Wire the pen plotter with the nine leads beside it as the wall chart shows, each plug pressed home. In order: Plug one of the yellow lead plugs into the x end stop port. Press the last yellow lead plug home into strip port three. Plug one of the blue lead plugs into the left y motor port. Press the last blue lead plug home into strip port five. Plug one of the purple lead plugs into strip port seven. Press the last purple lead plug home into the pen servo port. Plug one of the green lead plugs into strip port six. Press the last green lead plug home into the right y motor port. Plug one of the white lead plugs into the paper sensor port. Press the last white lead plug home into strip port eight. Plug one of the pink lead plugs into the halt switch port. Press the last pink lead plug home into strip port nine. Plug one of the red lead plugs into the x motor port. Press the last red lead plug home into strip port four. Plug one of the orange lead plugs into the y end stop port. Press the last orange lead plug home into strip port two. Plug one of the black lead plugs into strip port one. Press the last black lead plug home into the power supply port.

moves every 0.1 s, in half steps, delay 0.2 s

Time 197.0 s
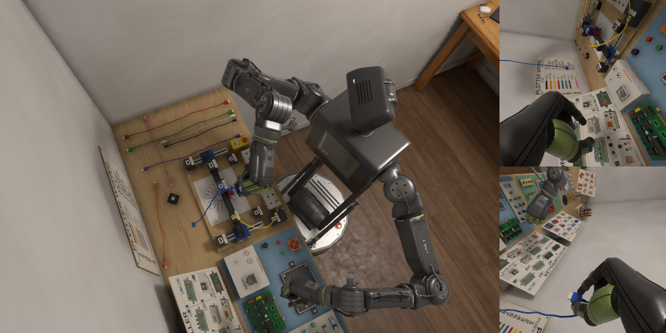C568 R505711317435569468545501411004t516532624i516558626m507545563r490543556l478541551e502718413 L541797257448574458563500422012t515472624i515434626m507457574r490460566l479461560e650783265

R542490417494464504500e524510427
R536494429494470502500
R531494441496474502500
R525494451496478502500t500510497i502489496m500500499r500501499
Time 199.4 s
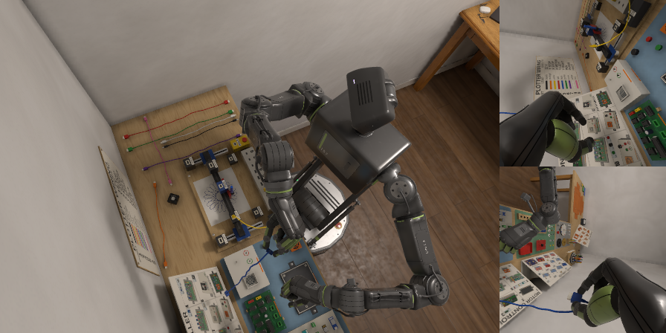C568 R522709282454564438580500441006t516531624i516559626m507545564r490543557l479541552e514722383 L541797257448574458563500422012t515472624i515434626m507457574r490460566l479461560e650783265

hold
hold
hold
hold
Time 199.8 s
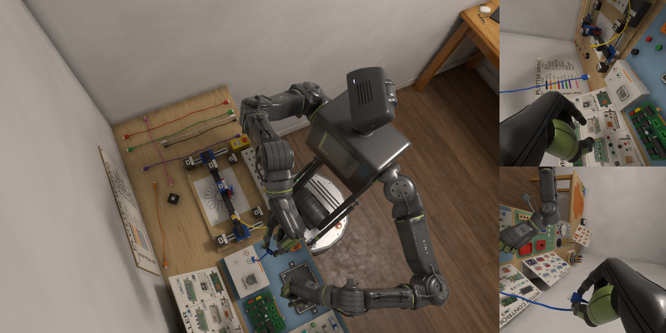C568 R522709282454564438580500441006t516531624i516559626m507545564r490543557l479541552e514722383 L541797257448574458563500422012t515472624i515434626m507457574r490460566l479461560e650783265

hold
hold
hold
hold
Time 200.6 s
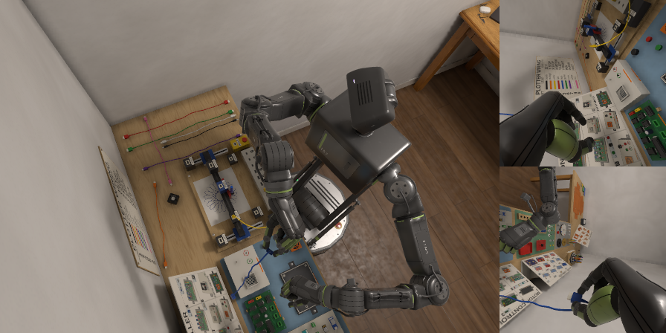C568 R522709282454564438580500441006t516531624i516559626m507545564r490543557l479541552e514722383 L541797257448574458563500422012t515472624i515434626m507457574r490460566l479461560e650783265

B489515458
R508496504 B485520446
B483523436
B482526429
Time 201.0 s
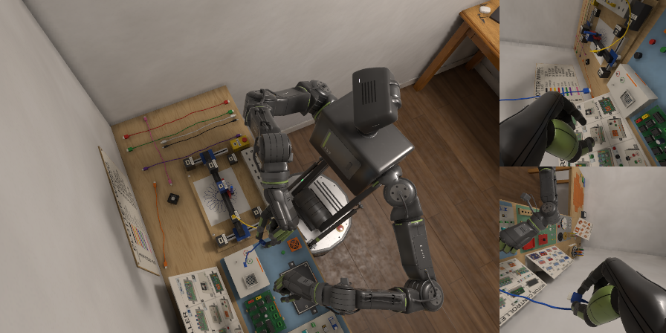C568 R518709289449564443575500433006t516531624i516559626m507545564r490543557l479541552e518722388 L534797263444574463555500416012t515472624i515434626m507457574r490460566l479461560e645783261

B482527426
B482526428
B483524432
B485522440
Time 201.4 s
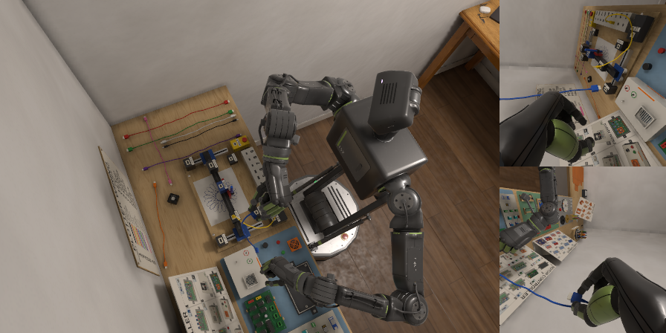C568 R513709305438564455559500419006t516531624i516559626m507545564r490543557l479541552e532722402 L523797276437574476536500407012t515472624i515434626m507457574r490460566l479461560e631783251

B488518450
B491513463
B494508478
B497503492
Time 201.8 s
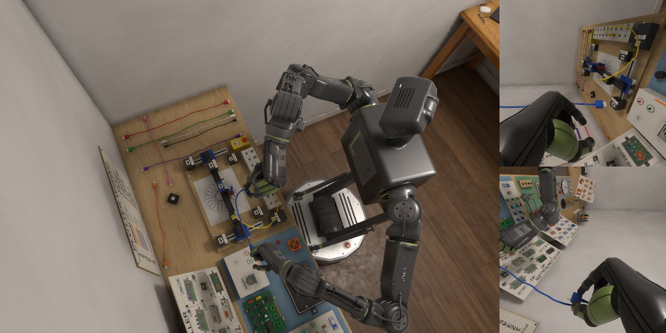C568 R510709319431564466544500410006t516531624i516559626m507545564r490543557l479541552e546722412 L515797288434574487520500402012t515472624i515434626m507457574r490460566l479461560e615783246

hold
hold
hold
hold
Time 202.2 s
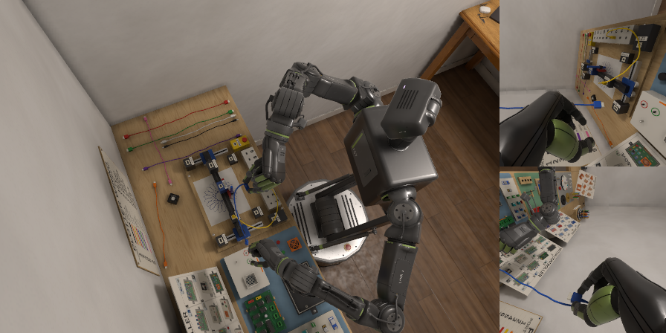C568 R509709321430564468542500409006t516531624i516559626m507545564r490543557l479541552e550722414 L514797291434574488517500402012t515472624i515434626m507457574r490460566l479461560e612783245

hold
hold
hold
hold
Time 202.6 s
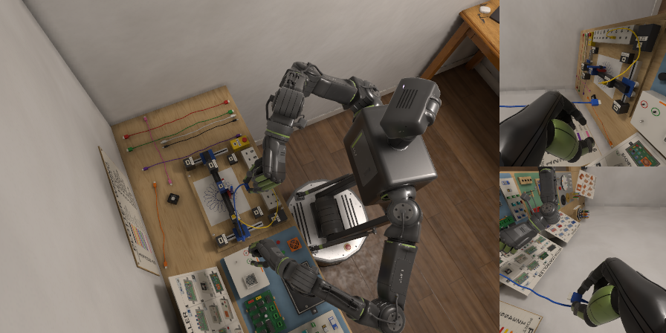C568 R509709321430564468542500409006t516531624i516559626m507545564r490543557l479541552e550722414 L514797290434574488517500402012t515472624i515434626m507457574r490460566l479461560e613783245

hold
hold
R504498502
hold
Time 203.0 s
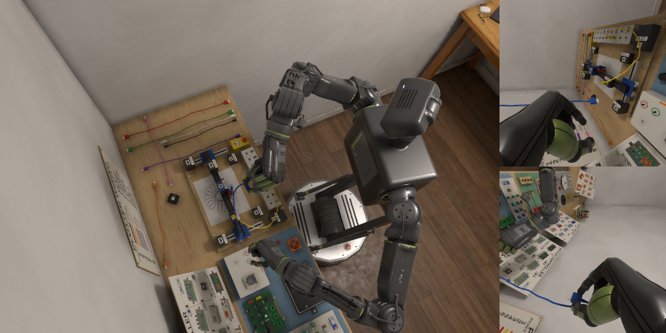C568 R509709321430564468542500409006t516531624i516559626m507545564r490543557l479541552e550722414 L514797290434574488517500402012t515472624i515434626m507457574r490460566l479461560e613783245

L504498507t500505500i500495500
L507498524499496503500
L511500542499492503500
L515502563499488503500
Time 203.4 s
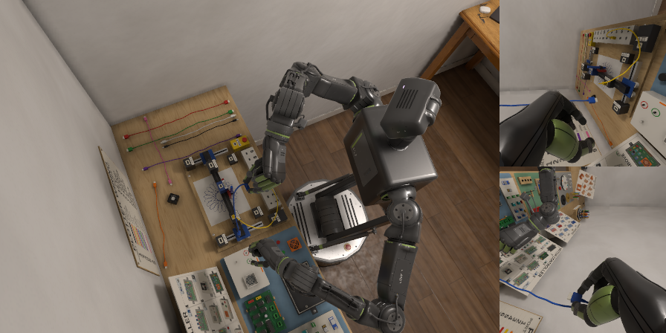C568 R509709321430564468542500409006t516531624i516559626m507545564r490543557l479541552e550722414 L514797291434574488518500402015t515474624i515432626m507457574r490460566l479461560e613783245

L515504574499484503500
L514508584499482505500
L511510588499482505500
L501510582499482505500
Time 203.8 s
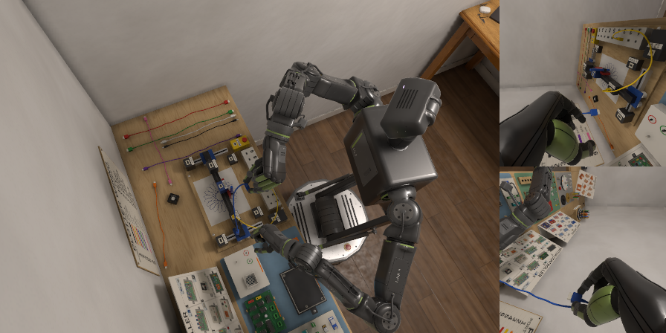C568 R509709321430564468542500409006t516531624i516559626m507545564r490543557l479541552e550722414 L516798304434572480528500404019t515477624i515429626m507457574r490460566l479461560e610784246

L489510564500484504500
L475510537499488503500
L471510514
L483504503498498501500
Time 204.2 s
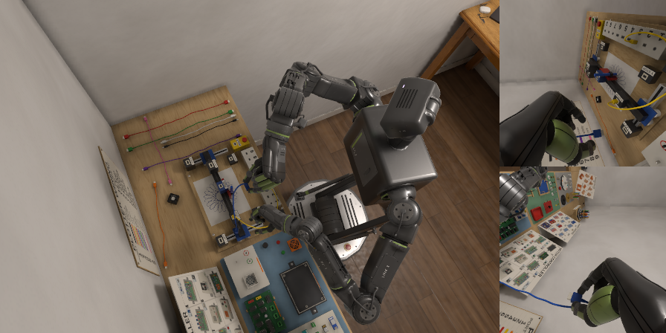C568 R509709321430564468542500409006t516531624i516559626m507545564r490543557l479541552e550722413 L515801319434570472539500408019t515477624i515429626m507457574r490460566l479461560e599790252

hold
hold
hold
hold
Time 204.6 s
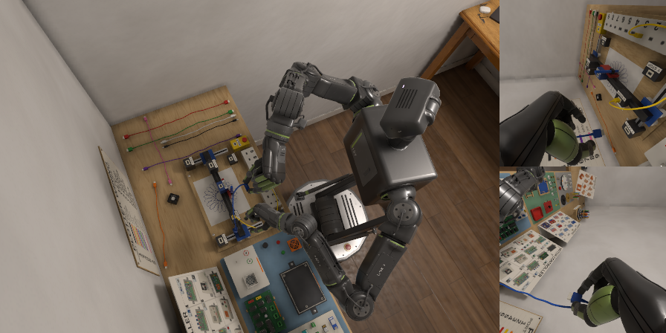C568 R509709321430564468542500409006t516531624i516559626m507545564r490543557l479541552e550722413 L512802319434569470541500409019t515477624i515429626m507457574r490460566l479461560e595792255

hold
hold
hold
hold
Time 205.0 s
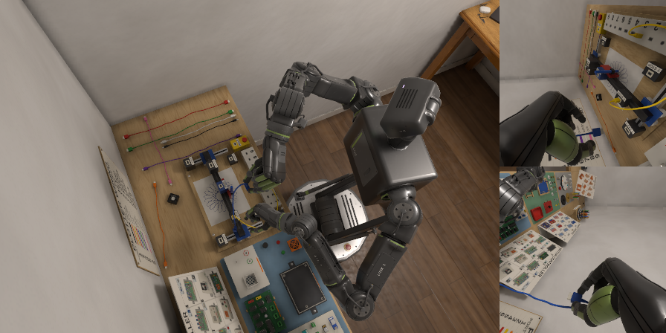C568 R509709321430564468542500409006t516531624i516559626m507545564r490543557l479541552e550722413 L512802319434569470541500409019t515477624i515429626m507457574r490460566l479461560e595792255

hold
hold
hold
hold
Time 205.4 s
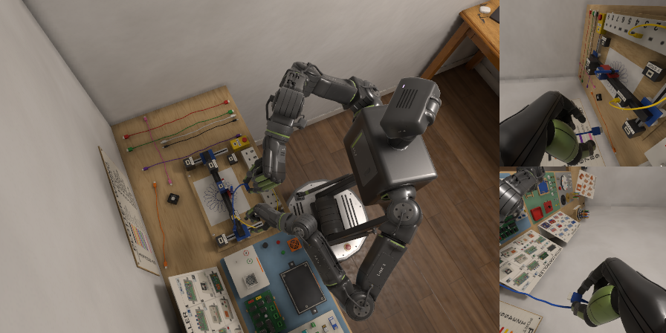C568 R509709321430564468542500409006t516531624i516559626m507545564r490543557l479541552e550722413 L512802319434569470541500409019t515477624i515429626m507457574r490460566l479461560e595792255

hold
hold
hold
hold
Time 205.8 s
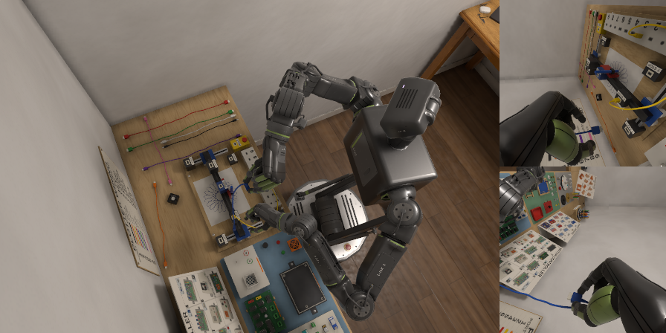C568 R509709321430564468542500409006t516531624i516559626m507545564r490543557l479541552e550722413 L512802319434569470541500409019t515477624i515429626m507457574r490460566l479461560e595792255

hold
hold
L498500501500508500500t500496500i500506499
L495502499502516499500t501482496i502519495m500500498r500500498l500500498
L491502496502522499500t501493499i501508498m499500500r500500499l500501500
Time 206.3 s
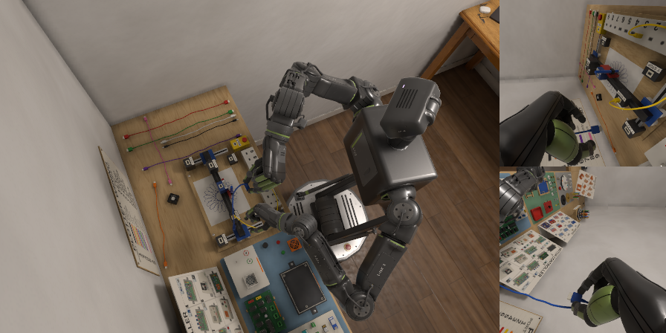C568 R509709321430564468542500409006t516531624i516559626m507545564r490543557l479541552e550722413 L512802319434569470541500409019t515477624i515429626m507457574r490460566l479461560e595792255

L491504496501528497500t502481494i503518494m500500498r500500498l500500498
L485506495501534497500t500507502i499491503m500500501r500500501l500500501
L478508494499538498500
L474508494499536498500
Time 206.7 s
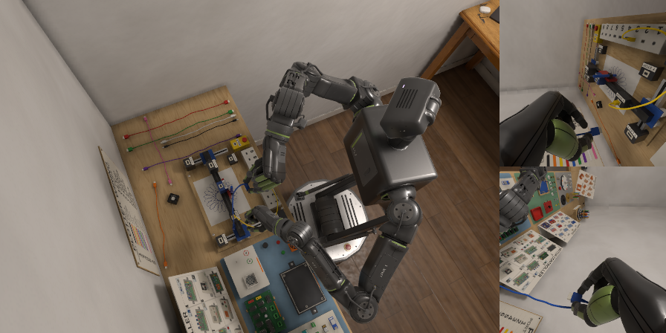C568 R509709321430564468542500409006t516531624i516559626m507545564r490543557l479541552e550722413 L510803319432570481526500403000t516465622i516443623m506457573r490460565l479461559e597790253

L471508498497534499500t499505501
L472508500493528500500
L474506503488520500500
L478504506488510500500
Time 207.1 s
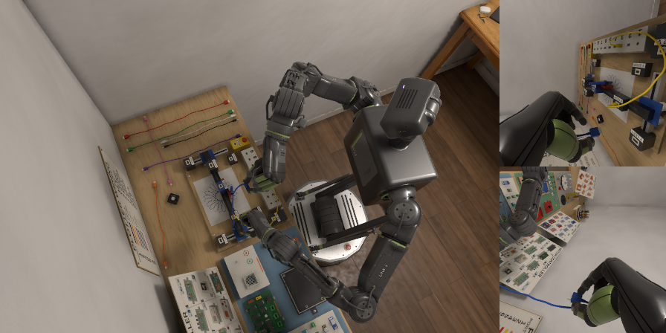C568 R509709321430564468542500409006t516531624i516559626m507545564r490543557l479541552e550722413 L504806318430572499500499400012t515472624i515434626m507457574r490460566l479461559e595789254

L482504506493504500500
L492502502
hold
hold
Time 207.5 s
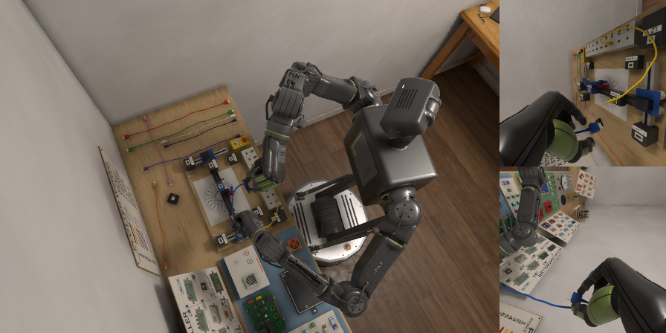C568 R509709321430564468542500409006t516531624i516559626m507545564r490543557l479541552e550722413 L499807318431572501490492401012t515473624i515434626m507457574r490460566l479461559e589789258

hold
hold
L499498505501502502500t500495500i500505500
L497500506t500496500i500505499
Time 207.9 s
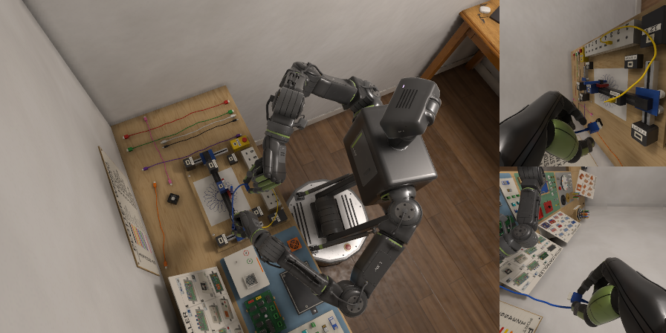C568 R509709321430564468542500409006t516531624i516559626m507545564r490543557l479541552e550722413 L499807318431572501490492401012t515473624i515434626m507457574r490460566l479461559e589789258

L497500506501502502500t500496500i500504500
L497500506501502502500t500497499i500504499
Lt501494498i501507498m500500497r500500497l500500498
Lt500499500i500502500m499500500r499500500l501500500
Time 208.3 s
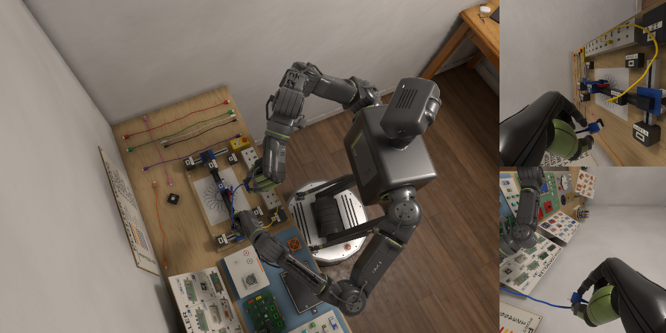C568 R509709321430564468542500409006t516531624i516559626m507545564r490543557l479541552e550722413 L498808319430571503489493401006t515469624i515438625m507457574r490460566l479461559e589790259

Lt500497499i500503499m500500498r500500498l500500499
Lt500500501i500501501m500500502r500500502l500500501
Lt500498501l500500501
hold
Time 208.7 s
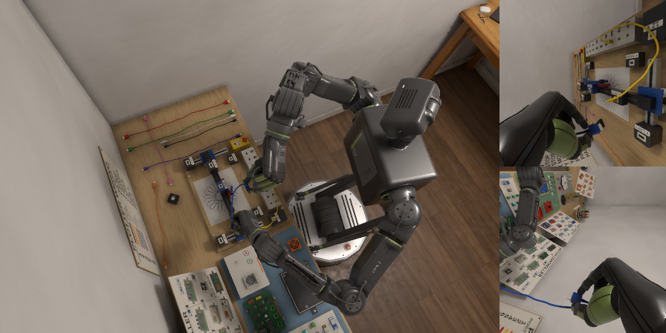C568 R509709321430564468542500409006t516531624i516559626m507545564r490543557l479541552e550722413 L497808319430571503488493401001t515466623i516442625m506457573r490460565l479461559e588790259

Lt499497501i500503501
Lt500496500i501504500
Lt500495500i501505500
Lt500494500i501507499
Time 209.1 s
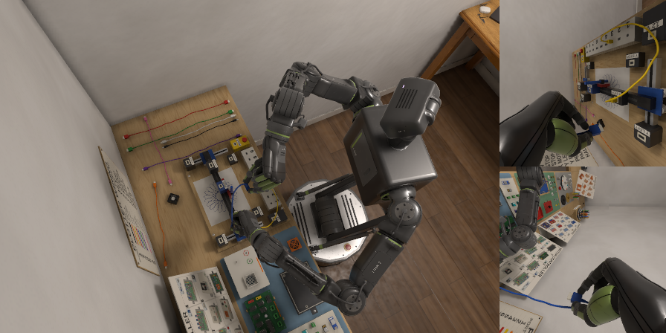C568 R509709321430564468542500409006t516531624i516559626m507545564r490543557l479541552e550722413 L497808319430571503488493401000t515464624i516444626m506457574r490460566l479461560e588790259

hold
Lt500493499i501506498
Lt500492499
Lt501495498i501504499
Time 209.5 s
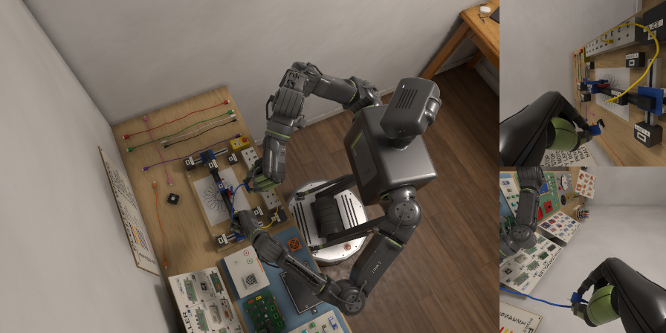C568 R509709321430564468542500409006t516531624i516559626m507545564r490543557l479541552e550722413 L497808319430571503488493401000t515461625i517447626m506457574r490460566l479461560e588790259

Lt501491496i501509497m500500498r500500498l500500498
Lt501490496i501510497m500500497r500500497l501500497
Lm500500497
Lm500500497r500500497l501499497
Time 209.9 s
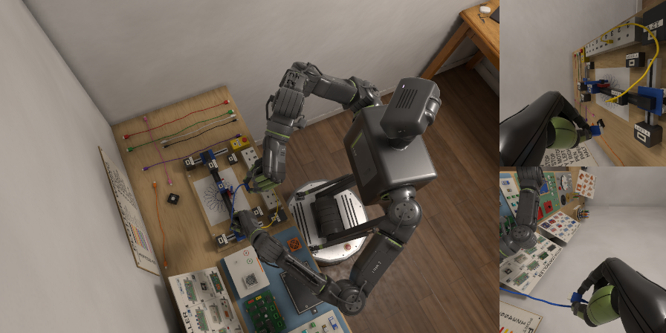C568 R509709321430564468542500409006t516531624i516559626m507545564r490543557l479541552e550722413 L497808319430571503488493401000t515459625i517448626m506457574r490460566l479461559e588790259

Lt501493498i501506498m500500497r500500497
Lm500500497l500500498
Lm500500497r500499498l500499498
Lt501491498i501506498m500499498
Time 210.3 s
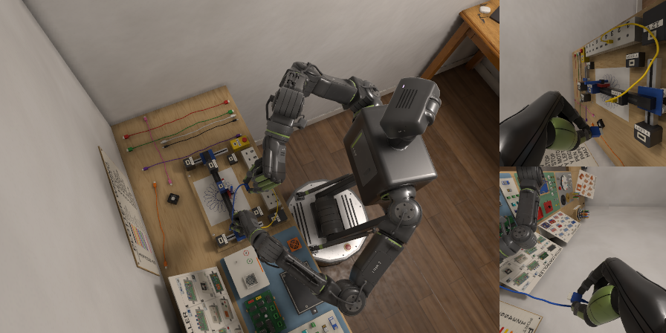C568 R509709321430564468542500409006t516531624i516559626m507545564r490543557l479541552e550722413 L497808319430571503488493401000t515459625i517449626m506457570r490460562l479460556e588790259

hold
Li501506498
Lt501489497i501506498
Li501507498r500499499
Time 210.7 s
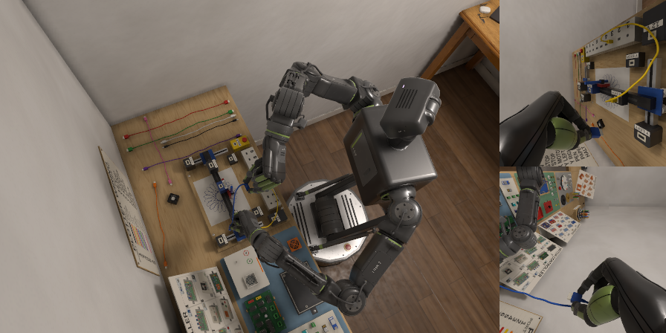C568 R509709321430564468542500409006t516531624i516559626m507545564r490543557l479541552e550722413 L497808319430571503488493401000t514460626i517450625m506456567r490459560l479459554e588790259

Lt502488496i502508497m500500499
Lt502497499i500499500m500500501r499500500l500501501
Lt502490497i501510497m500501502r500501502l500501502
Lt502489497m500500501r499500500l500501500
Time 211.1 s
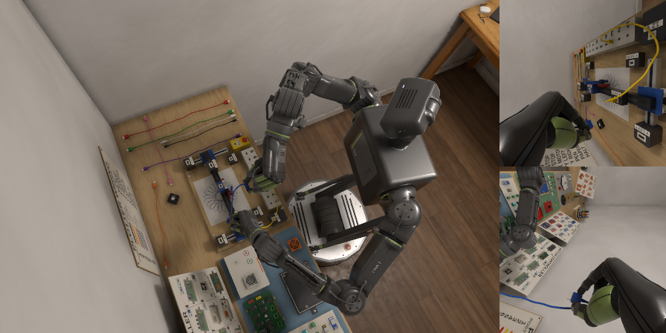C568 R509709321430564468542500409006t516531624i516559626m507545564r490543557l479541552e550722413 L497808319430571503488493401000t514459625i517449626m506456567r490458560l479459554e588790259

Lm500500498r500499498l500499499
Lr500499498l500499498
Lt501493498i501507498m500500499r500500499l501500500
Lt502489497i502510497
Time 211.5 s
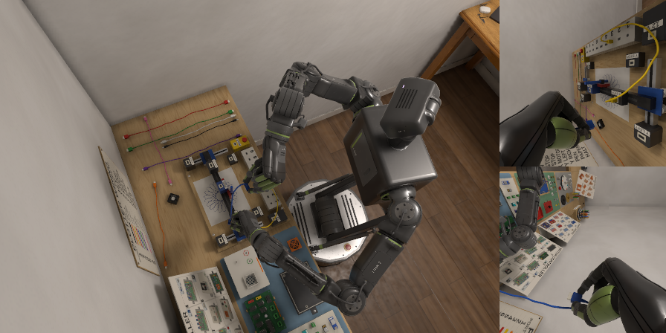C568 R509709321430564468542500409006t516531624i516559626m507545564r490543557l479541552e550722413 L497808319430571503488493401000t514458625i517448626m506456568r490459560l478460554e588790259

Ll501500500
Lm500500499r500499499l500499499
Lt502499499i500501500m500500502r500500501l500500501
Lt501500499m500500504r500501504l500501503
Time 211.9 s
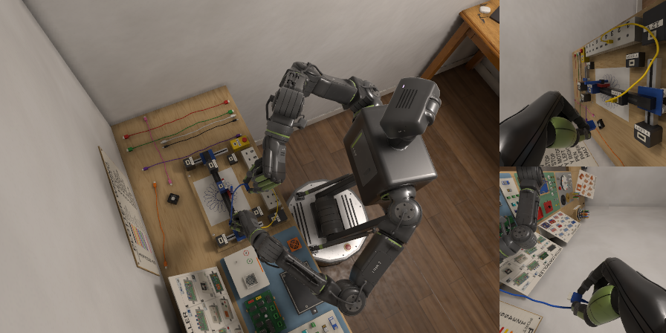C568 R509709321430564468542500409006t516531624i516559626m507545564r490543557l479541552e550722413 L497808319430571503488493401000t514458625i517448626m506456566r490459559l479460554e588790259

Li500501500m500501506r500501505l501502505
Lt501495498i500504499r500501504
Lt501494498i500505498m500500501r500500501l500500501
hold
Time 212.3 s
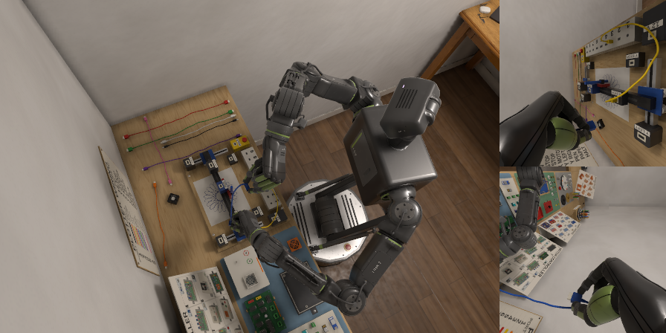C568 R509709321430564468542500409006t516531624i516559626m507545564r490543557l479541552e550722413 L497808319430571503488493401000t514460625i517447626m506456570r490459562l478460556e588790259

Li501505498m500500499r500500499l500499499
Lm500500498r500500498l501500499
Lt501498499i501502500m500500499r500500499
Lt501507500i499493501m500500502r500500502l500500501
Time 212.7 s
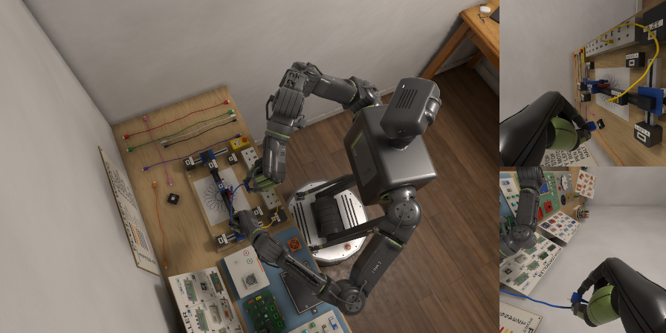C568 R509709321430564468542500409006t516531624i516559626m507545564r490543557l479541552e550722413 L497808319430571503488493401000t514459625i517448626m506457571r490459563l479460557e588790259

Lt501514499i499486500m500500504r500500502l500500502
Lt501514500i499486500m500500504r500500502
Lr500500502l500500502
Li499496500
Lt500501500
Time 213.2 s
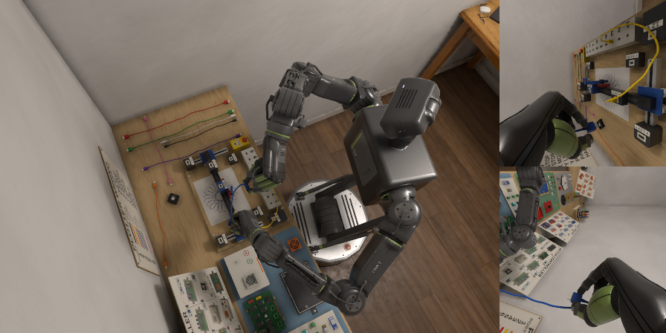C568 R509709321430564468542500409006t516531624i516559626m507545564r490543557l479541552e550722413 L497808319430571503488493401007t515469624i516437626m506457573r490459564l479460558e588790259

hold
L506496503
L510496501
L514496501
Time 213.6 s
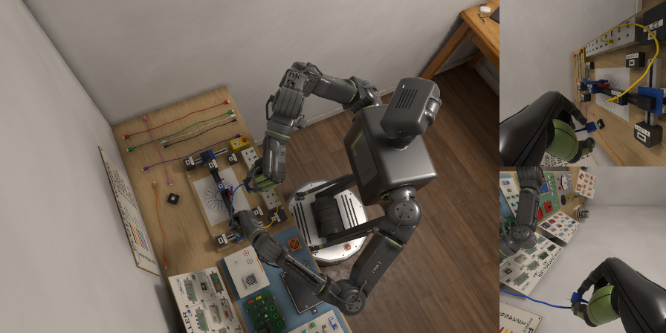C568 R509709321430564468542500409006t516531624i516559626m507545564r490543557l479541552e550722413 L497808319430571503488493401013t515473624i515433626m506457574r490459566l478460560e588790259

L519496501503500501500
L522494499507498500500
L521492497509498499500
L510494501497498499500
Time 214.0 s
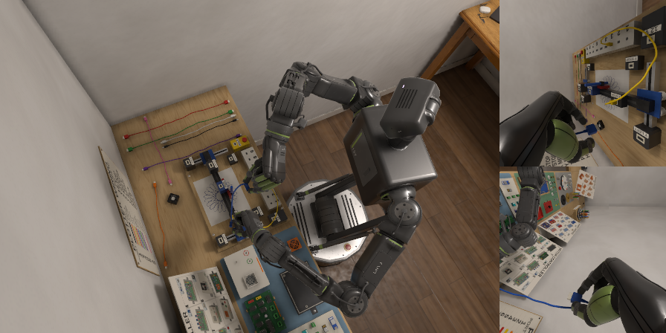C568 R509709321430564468542500409006t516531624i516559626m507545564r490543557l479541552e550722413 L499808319430571504488493401013t515473624i515433626m506457574r490459566l478460560e590790257

L497500506481500499500
L489500509475500501500
L486498508478500501500
L488498507485500502500
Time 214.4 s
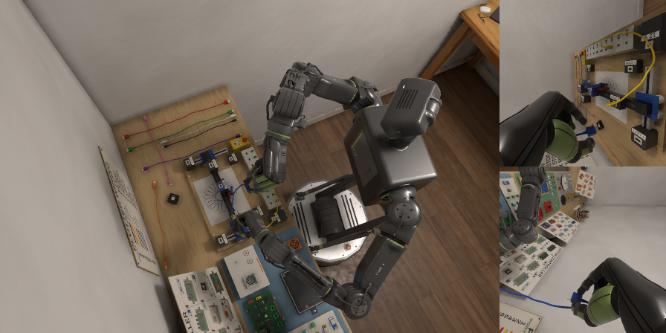C568 R510709321430564468542500409006t516531624i516559626m507545564r490543557l479541552e550722413 L502807318430571501489491401013t515473624i515433626m506457574r490459566l478460560e591789257

L493500504
L497498502497500499500
hold
hold
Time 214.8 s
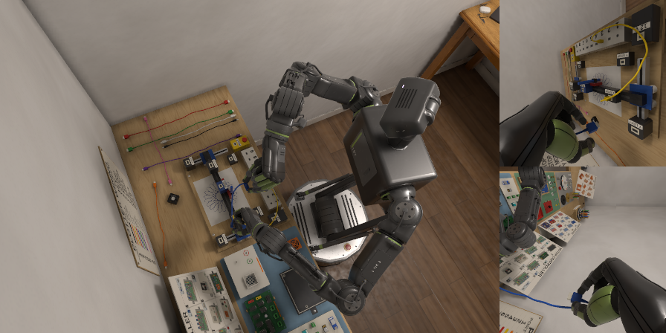C568 R509709321430564468542500409006t516531624i516559626m507545564r490543557l479541552e550722413 L499807319429570493490480403013t515473624i515433626m506457574r490459566l478460560e587787259

hold
hold
hold
L500498504501500502500
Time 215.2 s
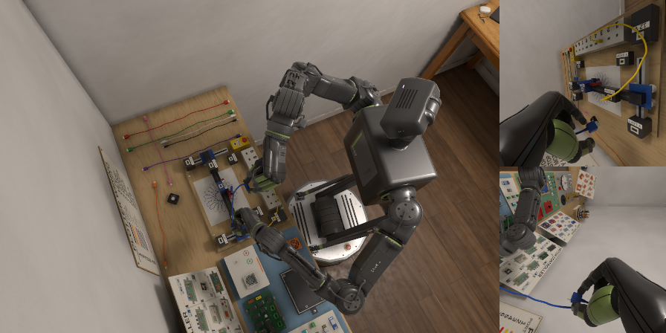C568 R509709321430564468542500409006t516531624i516559626m507545564r490543557l479541552e550722413 L499807319430571493490480403013t515473624i515433626m506457574r490459566l478460560e586787259

L500498507502502503500
L496498509502502503500
L496498509502502503500
L496498509502500503500
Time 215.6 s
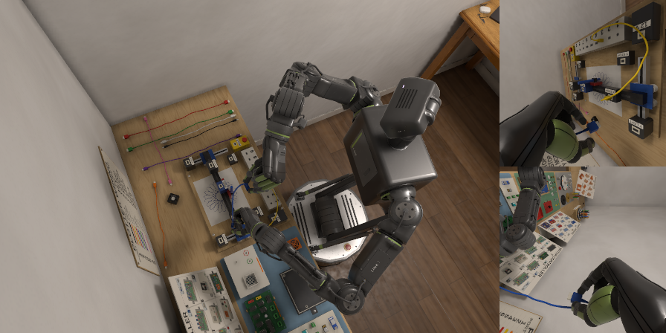C568 R509709321430564468542500409006t516531624i516559626m507545564r490543557l479541552e550722413 L498808319429570494489480403013t515473624i515433626m506457574r490459566l478460560e586788259

L498498508502500503500
hold
hold
hold
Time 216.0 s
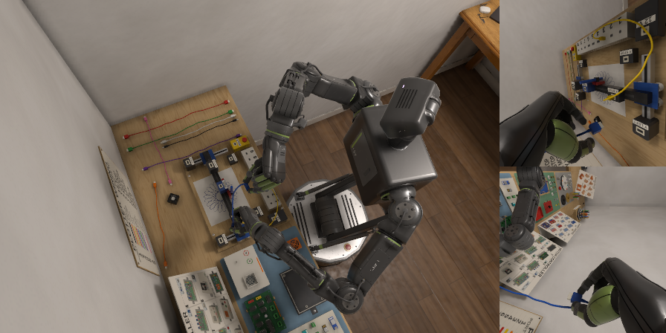C568 R509709321430564468542500409006t516531624i516559626m507545564r490543557l479541552e550722413 L497808321427569495489482402013t515473624i515433626m506457574r490459566l478460560e586789260

L503498501t500498500i500503499
L503500498t501494499i501507498m500500498r500500498l501500498
L503498498499500498500t500495500i500505500m499500500r500501500l501501500
Lt500496500r500500501
Lt500498501i500501501m500500501
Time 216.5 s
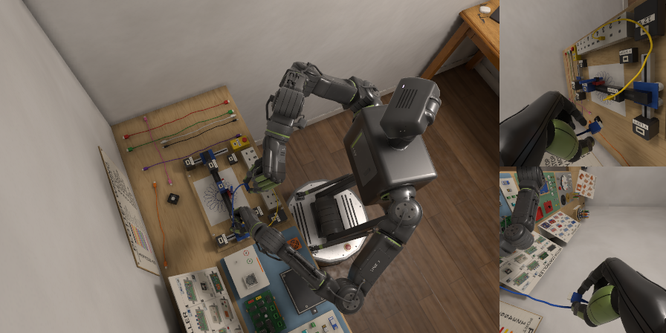C568 R509709321430564468542500409006t516531624i516559626m507545564r490543557l479541552e550722413 L497808320427568495489482402008t515470624i516438625m506457573r490459565l479460559e586789260

Lt500497500i500504500
Lt500496500i501505500
L504498502t499495500i500505500
Lt500495500i501505500
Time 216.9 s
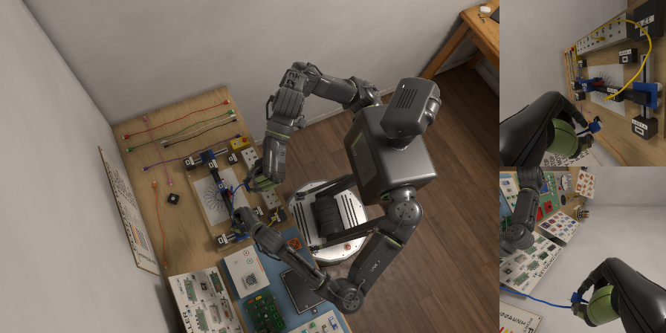C568 R509709321430564468542500409006t516531624i516559626m507545564r490543557l479541552e550722413 L497808320428569495489481402003t515467624i516440626m506457574r490460566l479461560e586788260

Lt500495500i501505500
Lt500495500i501506499
Lt500495500i501506499
Lt500493499i501507498
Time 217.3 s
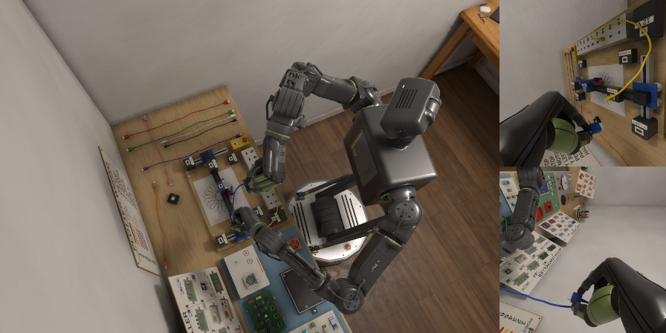C568 R509709321430564468542500409006t516531624i516559626m507545564r490543557l479541552e550722413 L497808320428569495489481402000t515462625i517446626m506457574r490460566l479461560e586788260

Lt500493499
Lt500494499i500503499
Lt500493498i500508498m500500499r500500499l500499499
Lt500491496i501511496m500500497r500500497l500500498
